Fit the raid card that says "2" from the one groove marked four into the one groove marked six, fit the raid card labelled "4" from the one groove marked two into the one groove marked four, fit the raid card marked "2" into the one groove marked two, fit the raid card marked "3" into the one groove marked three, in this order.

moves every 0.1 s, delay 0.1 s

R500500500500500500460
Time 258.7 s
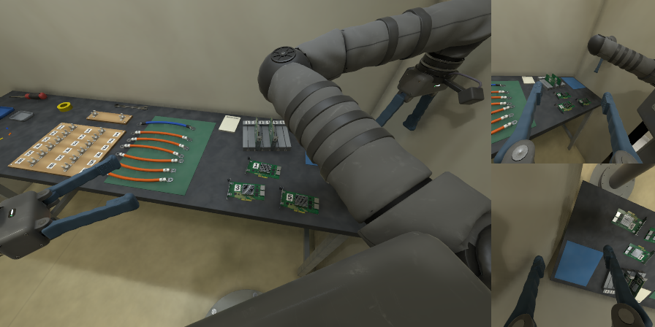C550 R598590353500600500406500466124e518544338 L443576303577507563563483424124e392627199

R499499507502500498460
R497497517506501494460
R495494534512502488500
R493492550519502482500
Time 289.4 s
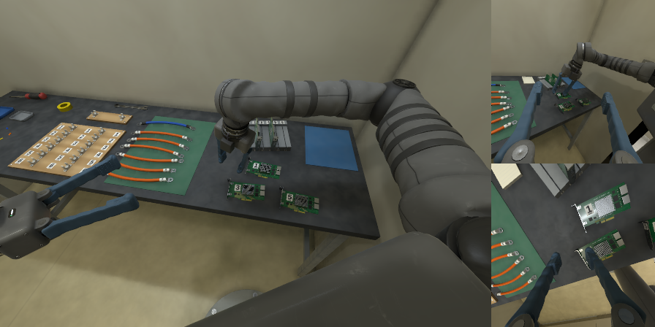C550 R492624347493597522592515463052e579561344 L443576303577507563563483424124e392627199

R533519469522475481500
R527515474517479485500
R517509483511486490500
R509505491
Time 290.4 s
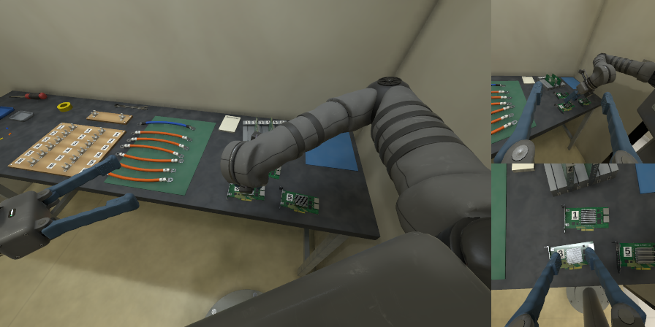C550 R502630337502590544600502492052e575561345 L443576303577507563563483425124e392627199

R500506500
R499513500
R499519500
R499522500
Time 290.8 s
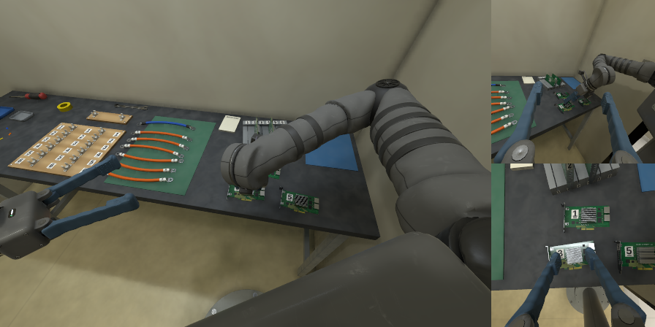C550 R502633337502590544600502492052e575563345 L443576303577507563563483425124e392627199

R499522499500501500500
R499519499
R499513499
R500507500
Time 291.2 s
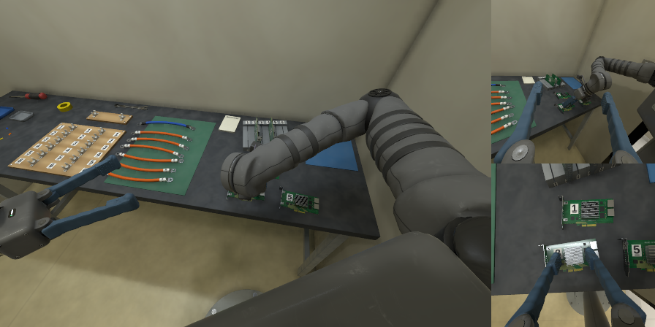C550 R502639337503590544600501491052e574568344 L443576303577507563563483425124e392627199

hold
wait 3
R500500500500500500460
R500500500500500500460
R500500500500500500460
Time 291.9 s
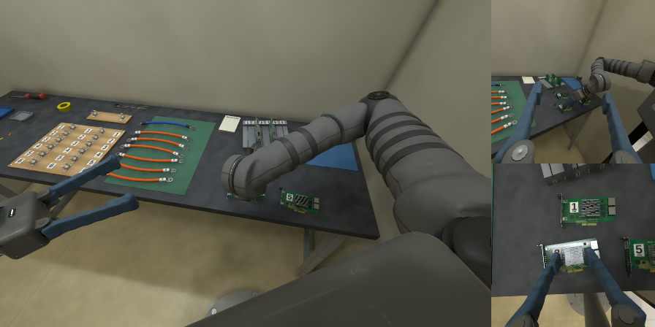C550 R502640337503590544600502491052e574568344 L443576303577507563563483425124e392627199

hold
R500500500500500500460
R500500500500500500490
R500500500500500500490
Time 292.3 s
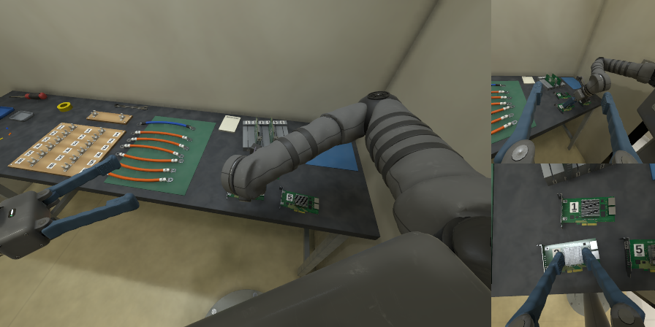C550 R502640337503590544600502491038e574568344 L443576303577507563563483425124e392627199

R500500500500500500490
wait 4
R500490500 L502502506497501502460
R499479500 L505504514494502505460
R492464502503499501500e494477505 L509506524490503508460
R484456505505498503500e487472506 L512508531487504511500
R469455509510496506500e477475507 L514510537484505513500
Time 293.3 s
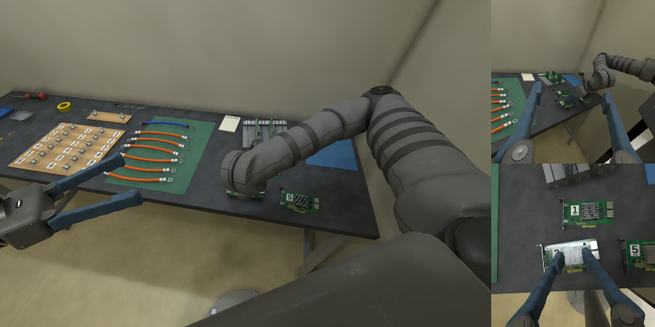C550 R500631338501589546600503492038e573562345 L446578309578518559562480424105e384622209

R458460513515494508500e469482507 L514511540483505515460
R453466515519493510500 L514511542482505515460
R455472516521493512500 L514511543481505516460
R460476515521492513500 L515511543481505516473
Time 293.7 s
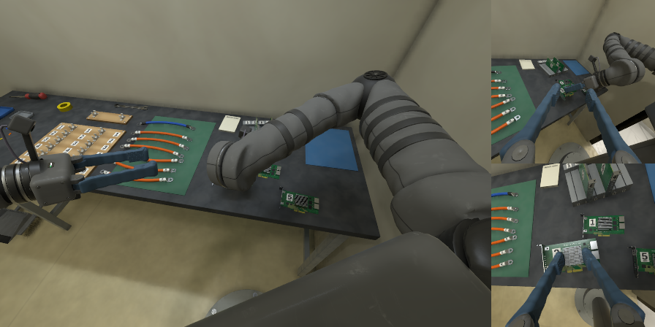C550 R488620341491581558599512498038e563558347 L450581321578537550560476424037e374609232

R466479515522492513500 L516511543481505516500
R472481514522492513500 L516511543481505516500
R477483514522492513500 L516511543481505516500e514452574
R481485513522491513500 L515511543481506517500e520451571
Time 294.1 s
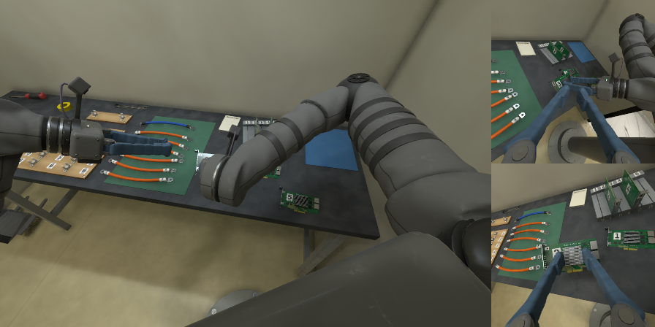C550 R477614346476563574596524511038e559562347 L455585335573559535560469426017e374594257

R484487512522491512500 L515510542481506517500
R487488512522491512500 L515510542482506516500
R491490511521492512500 L515509541482505516500
R494490511521492512500 L514509539483505515500
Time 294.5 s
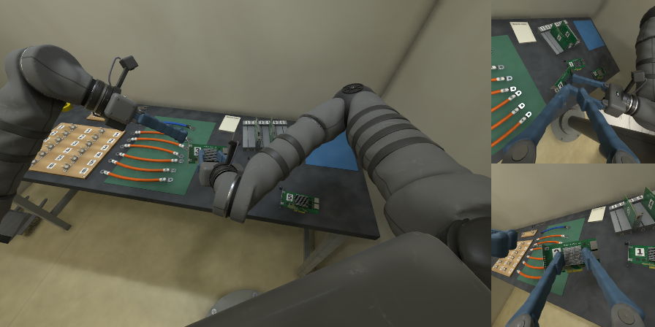C550 R472610350462540583591533526038e561566346 L459588348563576515560464429017e383578278

R496492511521492512500 L513508536485504514500
R498493510520492511500 L510506531487503512500
R499494509518493510500 L508505524490502510500
R500494507515493509500e502497500 L505503515
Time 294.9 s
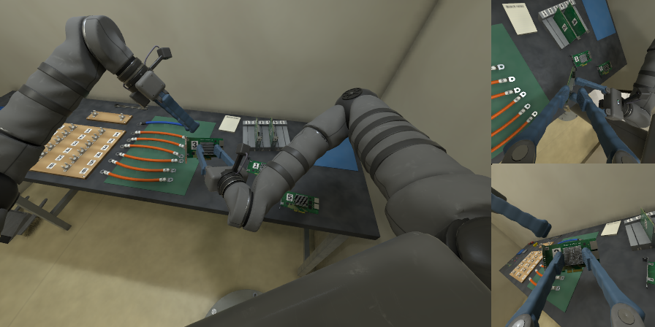C550 R470607354451515586584537541038e564567346 L463591359552585498562460432017e396563292

R500495506513495508500e501498500 L502501508497501504500
R500497504509496505500
hold
hold
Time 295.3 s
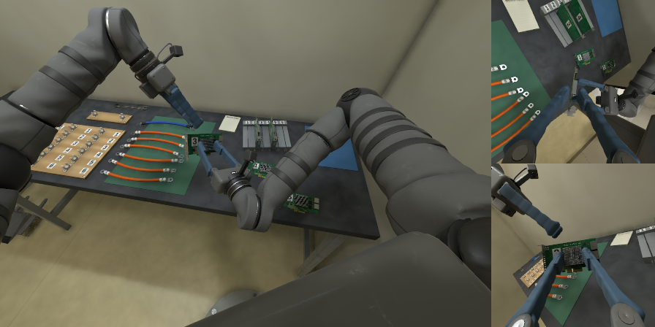C550 R471606356446500584578537550038e564567346 L464591362548587494563460433017e399560294

hold
hold
hold
L500506496
L499512493500499499500
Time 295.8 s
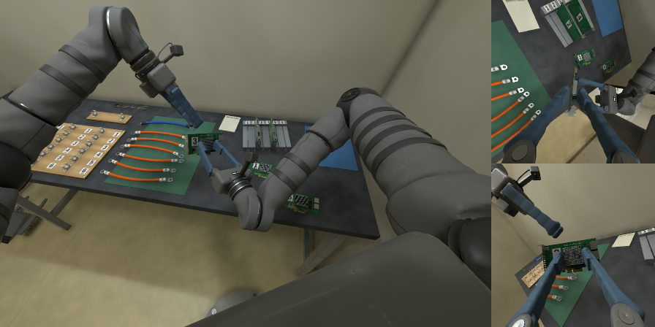C550 R471606356445499584578537551038e564567346 L464591362548587494563460433017e399560294

L499517489
L498519487499499499500
L498519487
L499516489499500499500
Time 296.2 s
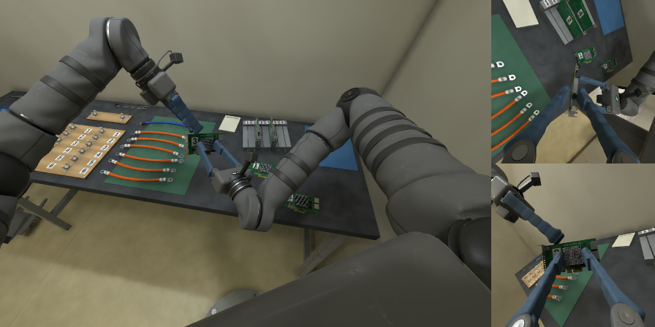C550 R471606356445499584578537551038e564567346 L463596359549587494563460434017e396565291

L499511492
hold
L500503498
hold
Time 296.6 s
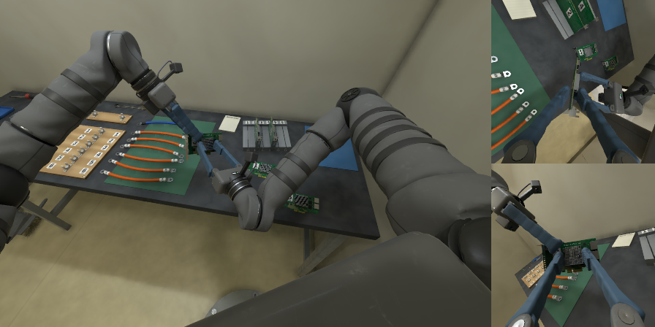C550 R471606356445499584578537551038e564567346 L463600357550587493563459434017e394568290

hold
hold
L500500500500500500483
hold
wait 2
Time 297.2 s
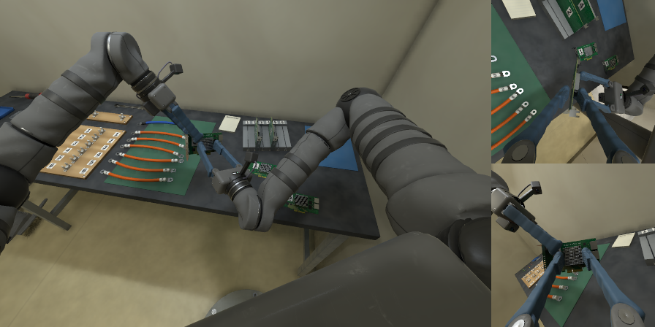C550 R471606356445499584578537551038e564567346 L463600357550587493563459434016e394568290

hold
hold
hold
R500500500501501500500
hold
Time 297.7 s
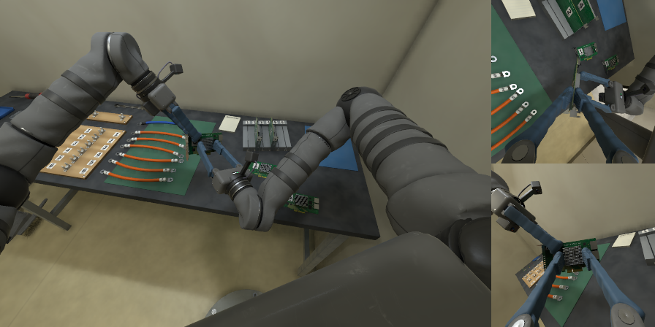C550 R471606356445499584577537551038e564566346 L463600357550587493563459434000e394568290

hold
hold
R500500500500500500513
hold
hold
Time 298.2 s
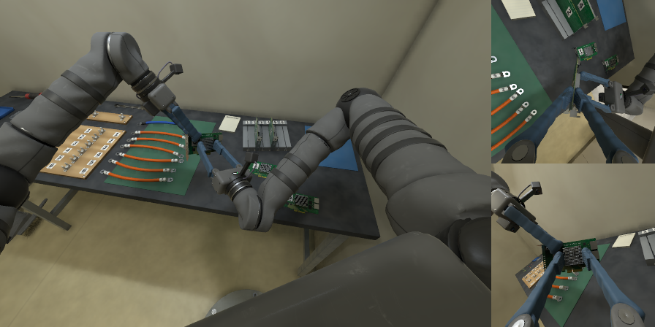C550 R471606356445498584577537551038e564567346 L463600357550587493563459434000e394568290

hold
hold
hold
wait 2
R505500492
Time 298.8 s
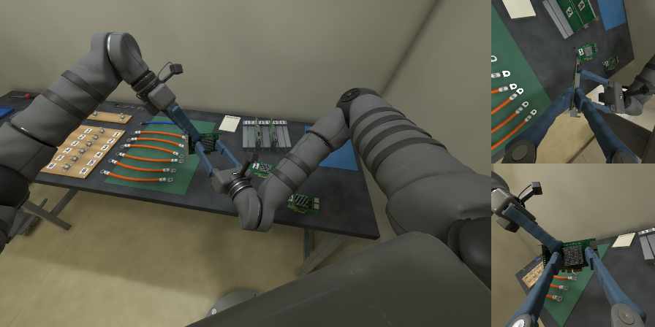C550 R471606356445498584577537551052e564567346 L463600357550587493563459434000e394568290

R512501482 L501500501500499500500
R522503472499500501500 L505498506502496501500
R529506468498500502500e520524492 L511496512505492502500
R530509472497500504500 L517494519508488504500
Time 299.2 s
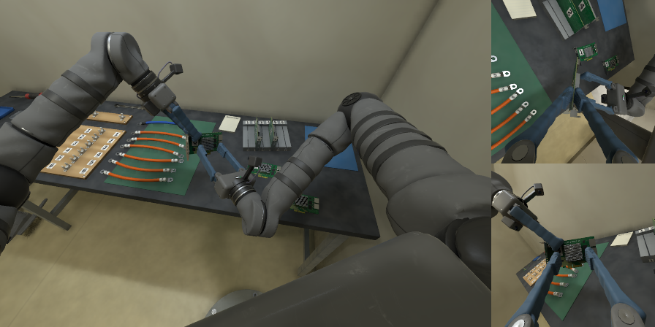C550 R475607350445499584577538551052e569572344 L464600358549587495565460435000e395568290

R526510479497500505500 L522493524510485505500e514506507
R518507488e518514493 L526492528511483505500
R510505494499500502500 L530492530513481506500
R504502498 L534493531514480506500
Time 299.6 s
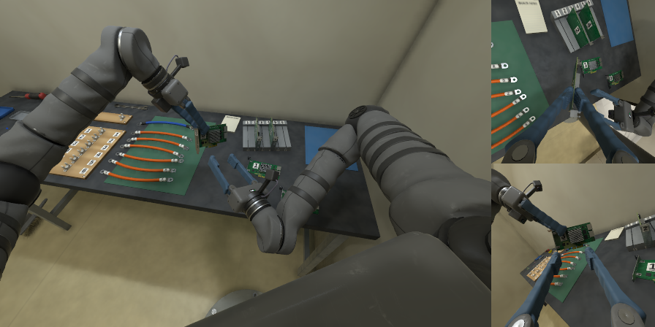C550 R483609344445499584576543550052e574577342 L471598365544589512577470443000e400569293

L537493532515479506500
L540495531515479506500e530494514
L542496531515479506500e532485516
L545498530515479506500e536476517
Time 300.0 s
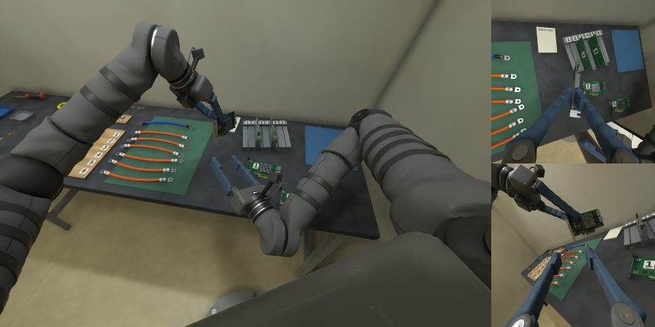C550 R483609343445499584575543550052e575577342 L482596375532589534590484459000e409568298

L548500529515479507500e542470518
L552502528515479507500e550465517
L555505527514480507500e560461516
L555507524514481506500e568460512
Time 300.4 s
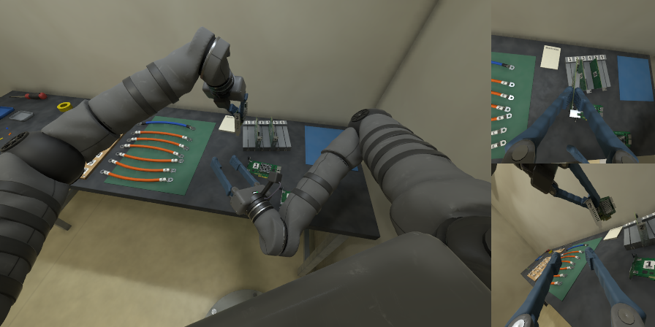C550 R483610343445499584575543550052e575577342 L500597386513583554598497481000e424558304

L553508522513482506500e573463507
L546508517511485505500e569471502
L537506513509488504500e559479498
L523504508e539487497
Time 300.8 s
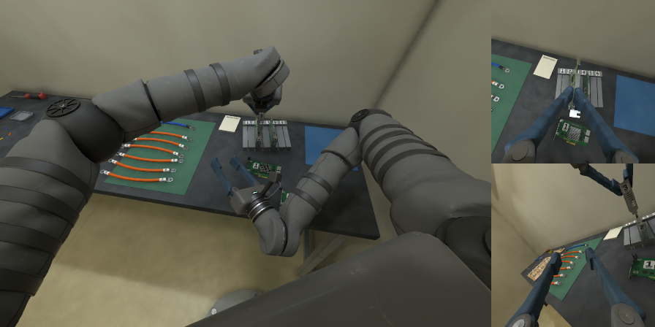C550 R483610343445499584575543550052e574577342 L514599392499577564600504497000e446548306

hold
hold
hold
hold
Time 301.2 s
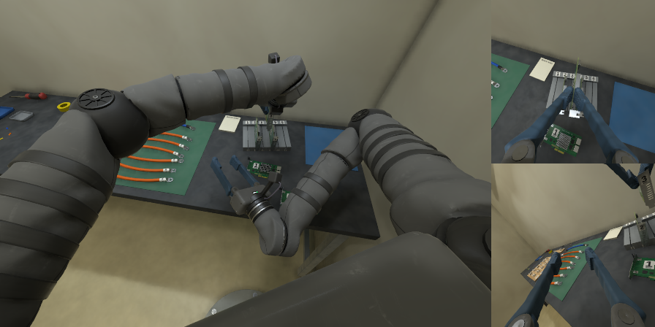C550 R483609343445499584575543550052e574577342 L518600393495575566600505502000e451546305

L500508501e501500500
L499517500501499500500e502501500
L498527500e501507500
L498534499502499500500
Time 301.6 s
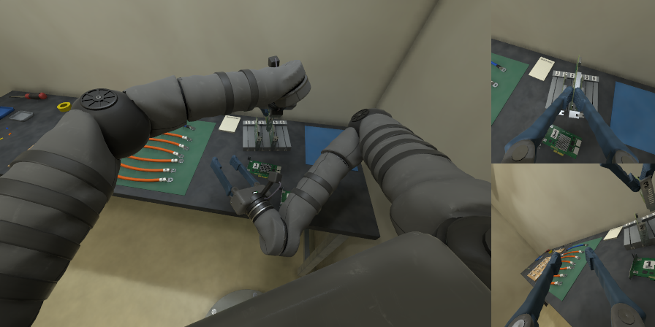C550 R483609343445499584575543550052e575577342 L518604393494574567600505503000e452546305

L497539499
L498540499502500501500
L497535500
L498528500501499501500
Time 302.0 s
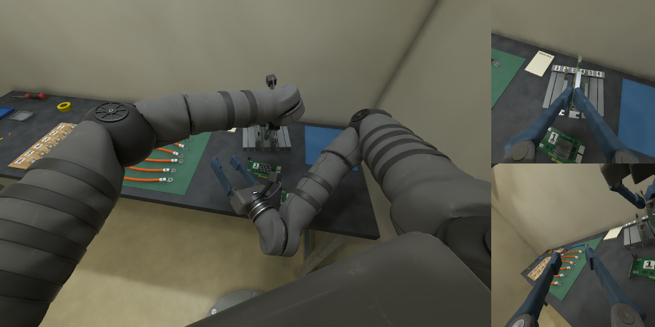C550 R483609343445499584575543550052e575577342 L517616393493573568600506503000e452553305

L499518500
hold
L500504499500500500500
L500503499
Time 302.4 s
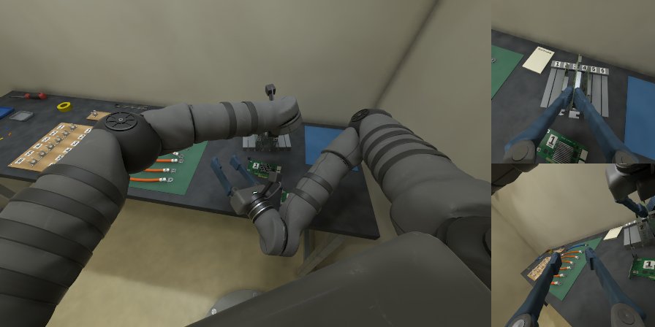C550 R483609343445499584575543550052e575577342 L517620393492572569600506504000e453555305

hold
hold
L499503499495500498500
L498504499489500497500
L498504498486500496500
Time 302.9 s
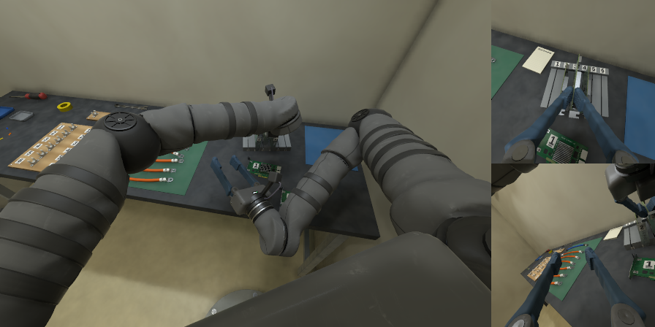C550 R483609343445499584575543550052e575577342 L517620393493574567600506504000e452556305

L498503498486501496500
L499501498490501497500
hold
hold
